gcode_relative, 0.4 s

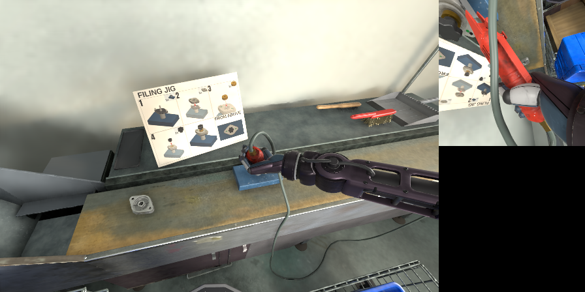R 454 89 248, 52 83 22, -46 48 -75, 0, tips 46 52 78, 22 44 97, 6 25 76, -6 23 78, -16 30 77. Base. Head 22 45. Camera 127 27 572, 66 26 -71, 37 -93 0

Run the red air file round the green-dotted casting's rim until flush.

G91 G1 X1.3 Y-1.1 Z0.0
